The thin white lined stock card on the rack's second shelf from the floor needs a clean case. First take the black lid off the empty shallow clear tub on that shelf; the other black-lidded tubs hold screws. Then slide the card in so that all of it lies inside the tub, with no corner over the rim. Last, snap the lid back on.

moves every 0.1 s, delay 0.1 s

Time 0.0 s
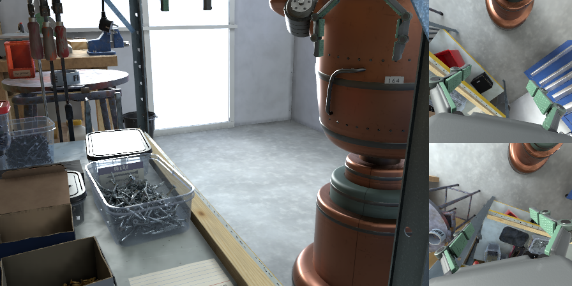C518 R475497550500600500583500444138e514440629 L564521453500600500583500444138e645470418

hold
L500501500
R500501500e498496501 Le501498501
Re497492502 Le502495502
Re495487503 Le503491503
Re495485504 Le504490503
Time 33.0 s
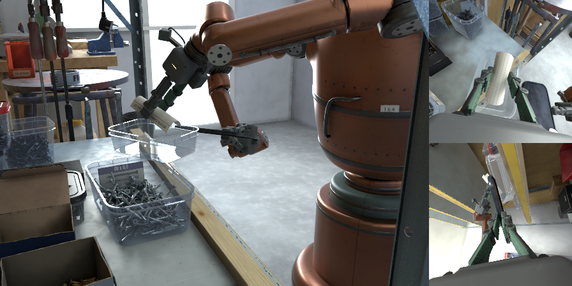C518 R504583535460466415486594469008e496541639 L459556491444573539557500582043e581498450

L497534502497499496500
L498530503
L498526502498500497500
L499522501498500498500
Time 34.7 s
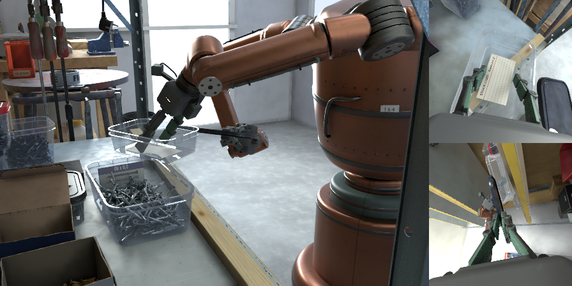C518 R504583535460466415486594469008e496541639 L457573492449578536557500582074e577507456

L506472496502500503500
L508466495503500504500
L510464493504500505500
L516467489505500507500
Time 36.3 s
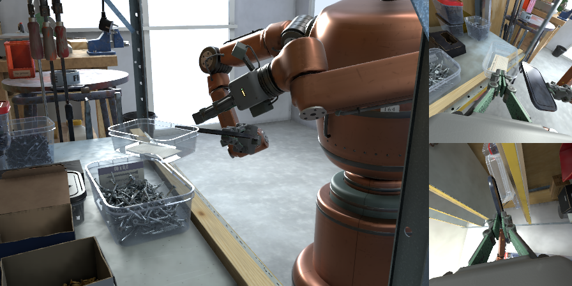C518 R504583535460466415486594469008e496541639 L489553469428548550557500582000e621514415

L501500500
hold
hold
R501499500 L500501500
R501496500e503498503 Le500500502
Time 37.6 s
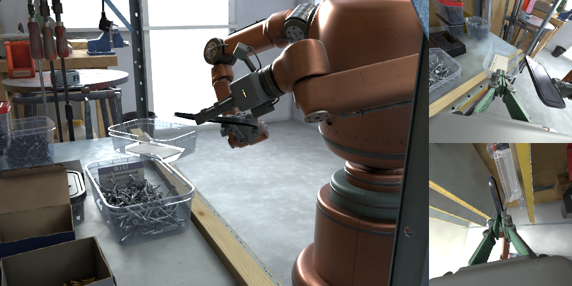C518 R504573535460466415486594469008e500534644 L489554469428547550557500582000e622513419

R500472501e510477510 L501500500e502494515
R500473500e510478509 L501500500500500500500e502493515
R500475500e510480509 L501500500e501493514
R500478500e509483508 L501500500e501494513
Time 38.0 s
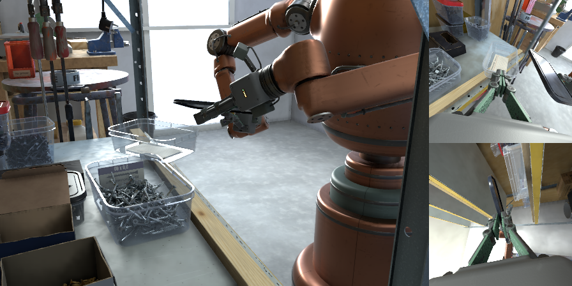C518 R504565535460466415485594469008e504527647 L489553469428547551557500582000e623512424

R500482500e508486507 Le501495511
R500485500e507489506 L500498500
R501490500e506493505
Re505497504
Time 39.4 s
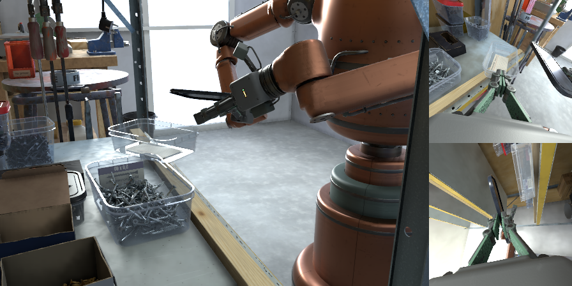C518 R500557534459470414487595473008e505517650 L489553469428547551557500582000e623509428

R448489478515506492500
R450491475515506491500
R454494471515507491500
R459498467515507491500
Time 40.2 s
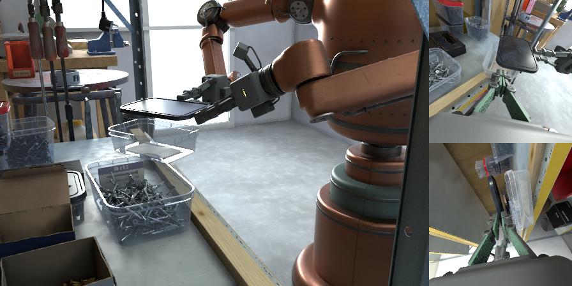C518 R473555517446503416502600503008e494503642 L489553469428547550557500582000e623509428

R487502480508503495500
R493502489
hold
R499500498501500499500
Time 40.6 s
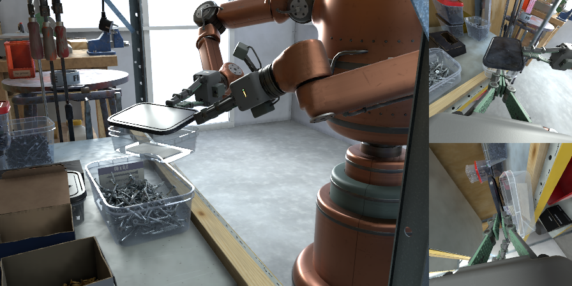C518 R468556510444515419508599512008e491504638 L489553469428547551557500582000e623509428

hold
hold
hold
R499502500
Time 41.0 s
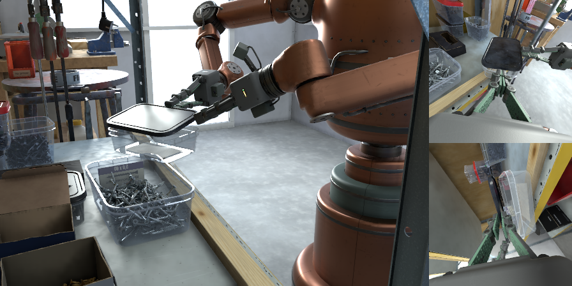C518 R468556509444516419509599513008e491504638 L489553469428547551557500582000e623509428

R499505499499500501500
R499508499
R499509499
R500509500
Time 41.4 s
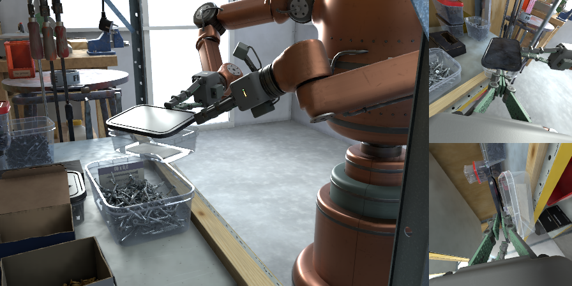C518 R468558509444515419509599512008e492507638 L489553469428547551557500582000e623509428

R501508501 L498499502
R502506503499500500500 L492499505
R503504504 L484499510499500499500
R503504504498500501500 L476499515499500498500
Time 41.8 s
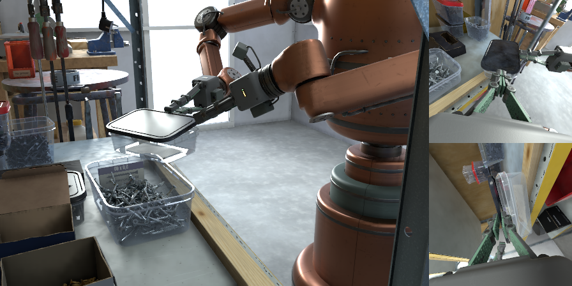C518 R468560509444515419508599512008e492509638 L488553469428547551557500582000e622509429

R503504504496500503500 L471498519498500497500
R502507503495500504500 L469498520498500497500
R502509502494500505500 L468498520498500497500
R501510501493500505500 L469498520498500497500
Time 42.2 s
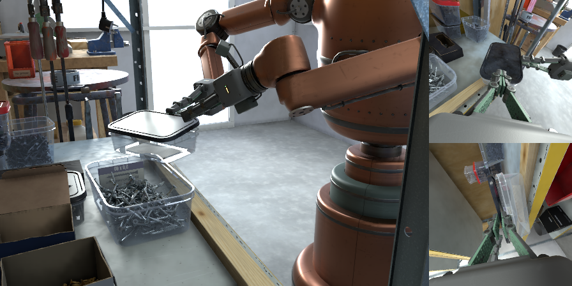C518 R468562510443510418506600508008e494514640 L478553475430550550558500582000e610507435

R501510501493500505500 L469498520497500497500
R501509501494499504500 L468498520
R501508500495499503500 L467498521497499497500
R501506500 L466498521
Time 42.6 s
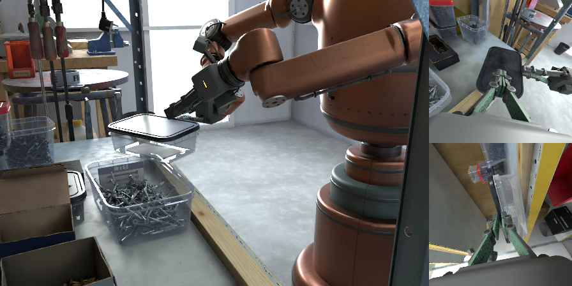C518 R469565511443502418501600501008e497520639 L470553480431553549558500581000e602505442

R501504500498500502500 L467498520498499497500
L472498517498500498500
R501501500 L479498513
hold
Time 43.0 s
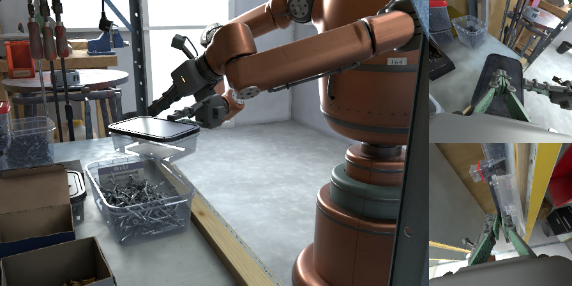C518 R469566511443498418499600498008e498523639 L458552487433557548558500581000e589504456

L495499504499499500500
R500500500499500500500
hold
hold
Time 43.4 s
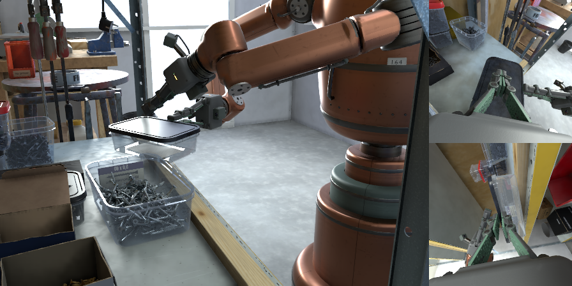C518 R469567511443498418499600498008e498523639 L456552488433557547557500582000e588504458

L500499500
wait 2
L500503500
L500507500
L500513500
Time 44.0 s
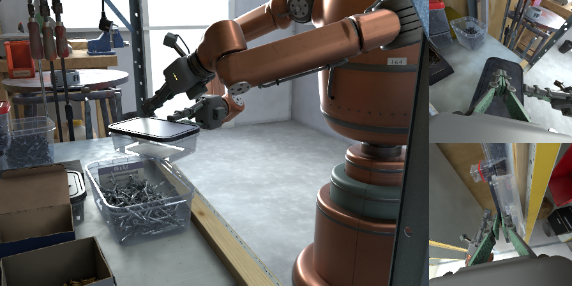C518 R469567511443497418499600497008e498523639 L456552488433557547557500582000e588504458

L500518501
L500520501
L500519501
L499517501
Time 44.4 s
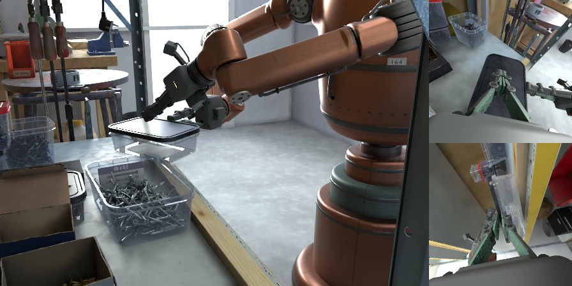C518 R469567511443497418499600497008e498523639 L456557489433557547557500582000e587507460

R501501500 L499515502
R501502500 L498513503
R501504500 L498515503
R501505500 L497517503
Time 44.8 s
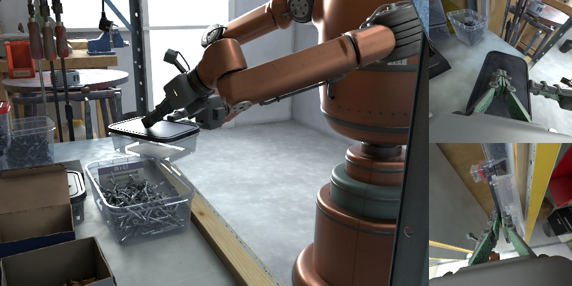C518 R469567511443497418499600497008e498524639 L456560489432556547557500582000e587510463

R501506500 L497519503
L496519503
hold
hold
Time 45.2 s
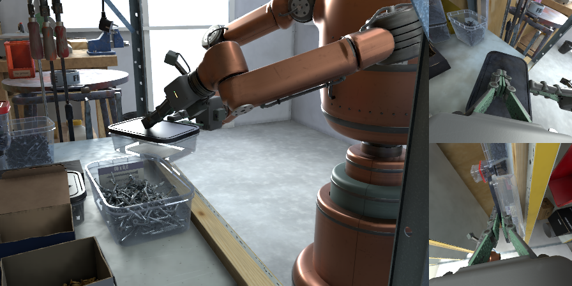C518 R469567510443496418498600497008e498525638 L456561489432555548557500582000e586512464

hold
hold
L497516503
R501503500 L497513503498500498500
R501502500 L499506502
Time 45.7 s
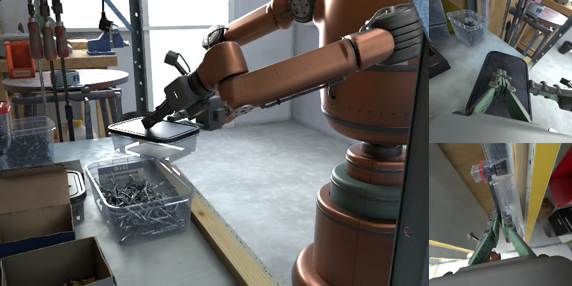C518 R469567510443496418498600497008e498525638 L456561489432555548557500582000e586512464

R501500500 L501499501
R500499501 L506493497499500499500e507487482
L514488492500500500540e515484471
R500498501 L528484483501500501540
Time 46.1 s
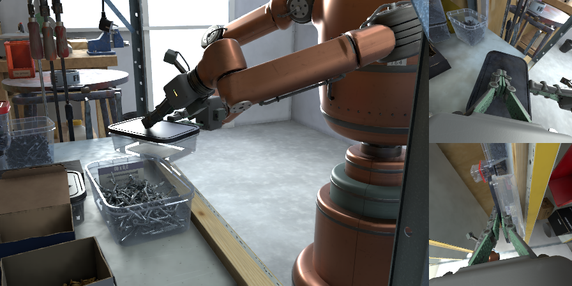C518 R469567511443497418498600497008e498524639 L456560489433557547557500582000e587510461

R501496500 L539483475502500503540
R501493500 L548486471503501503540
R501489499 L552488469503501504540
R501489500 L553488468503501504540
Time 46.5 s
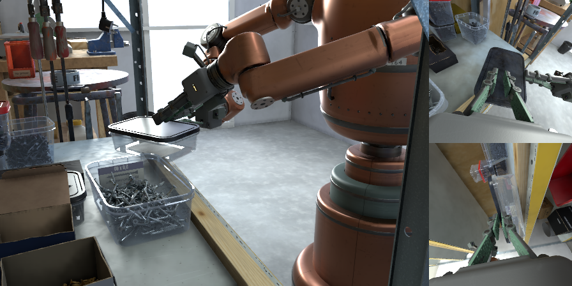C518 R469565511443498418499600498008e497522639 L470555480431554548557500582027e602505442

R501490500 L554488467503501504533
L553488468503501504500
L550490469503501504500
L541491475503501503500
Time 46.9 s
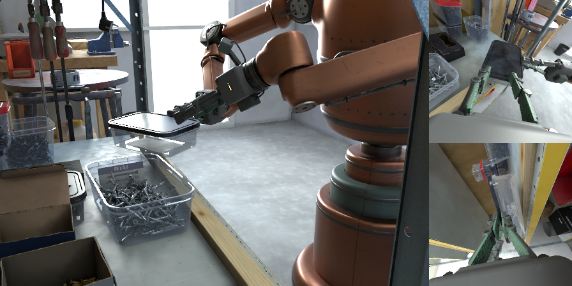C518 R469563511443497418499600498008e497521640 L486551470428549549557501582060e620506429

L531494481
L519496489
hold
hold
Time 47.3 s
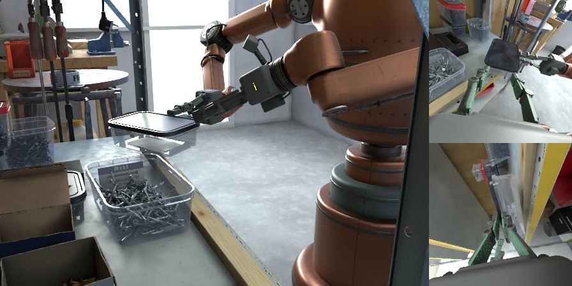C518 R469563511443497418499600498008e497521640 L493550465428547550557500582060e627507425

hold
hold
R499499497500503501500
R498499494500506501500
R496500489499510501500
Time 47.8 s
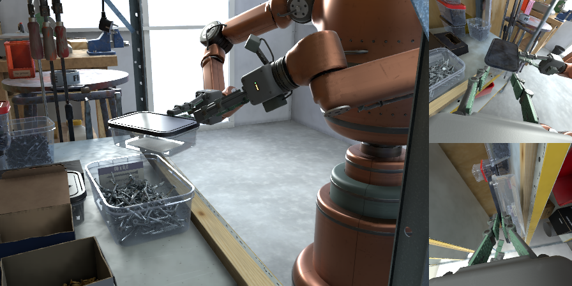C518 R469563511443497418499600498008e497521640 L494550465428547551558500582060e628507425

R494501485499515500500e511546483
R491501480499519500500e516560472
R489501476499523500500e518568461
R488501474500524500500
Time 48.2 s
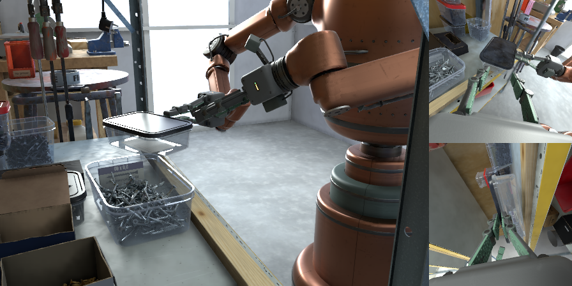C518 R466563506430496429498600497008e502539632 L494550465428548551558500582060e628507425

R487502473500524500500
R487502472500524500500
R486503471500523500500
R488505474500521500500
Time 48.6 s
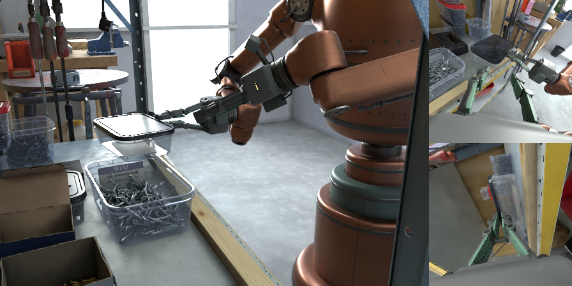C518 R462564497414496450496600498008e509559613 L494550465428548551558500582060e628507425

R489509478500517500500
R492514485500511500500
R495518491500507500500
R497518496
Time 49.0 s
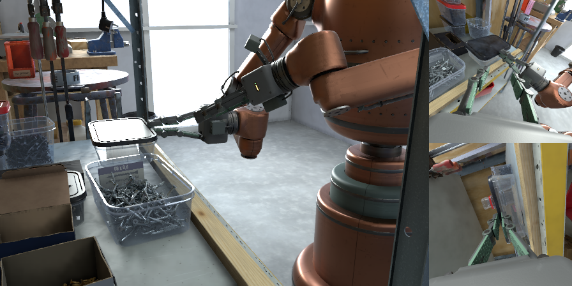C518 R458567490406496466496600498008e513568599 L494550465428548551558500582060e628507425

R499516498
R499511499
hold
R500503500
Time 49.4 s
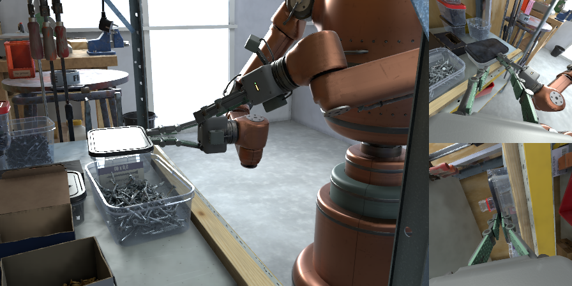C518 R457572490405496468496600498008e514569597 L494550465428547551558500582060e628507425

hold
hold
hold
hold
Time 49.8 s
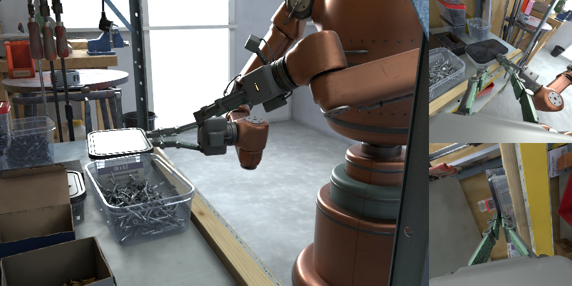C518 R457572490405496468496600498008e514569597 L494550465428547551558500582060e628507425

R500499500500500500514
hold
hold
hold
hold
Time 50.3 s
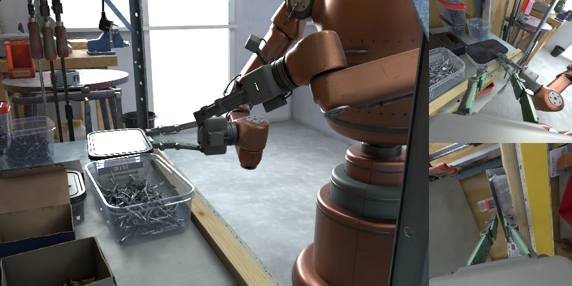C518 R457572490405496468496600498021e514569597 L494550465428547551558500582060e628507425

hold
R501500501
hold
R505500502
R509500503
R518499506e504502505
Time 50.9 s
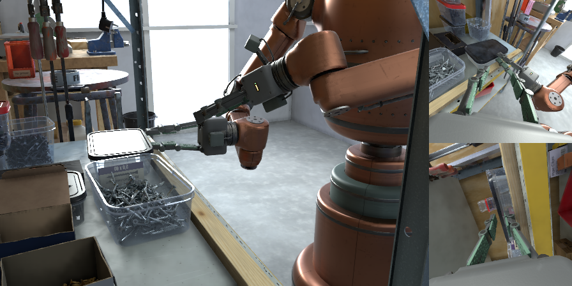C518 R458572490405496468496600498022e515569598 L494550465428547551558500582060e628507425

R528498509
R537497512500500500528
R543496514
R541495514
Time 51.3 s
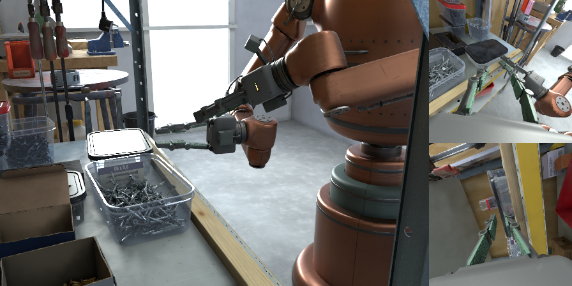C518 R467572493405496468497600499025e518571601 L494550465428547551558500582060e628507425

R534496512
R523497508
R513498505
R506499502
